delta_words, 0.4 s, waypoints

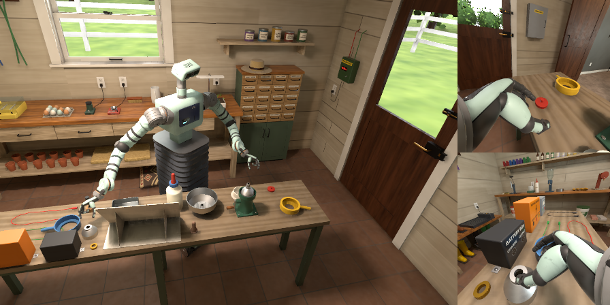R -740 1162 1074, 12 67 -74, -99 0 -16, 35, tips 13 6 104, 13 72 105, 5 36 62. L 244 1133 1568, 13 63 -76, -99 0 -17, 30, tips 13 -10 104, 12 -69 105, 5 -36 62. Base. Camera 1274, 3 54 84, 100 -5 0

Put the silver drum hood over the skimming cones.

R right 8 down 49 near 29 tipaway 0 close 1t500500500i500500500m500500500 L near 1 close 1t500499500i500500500m500500500 B500500500
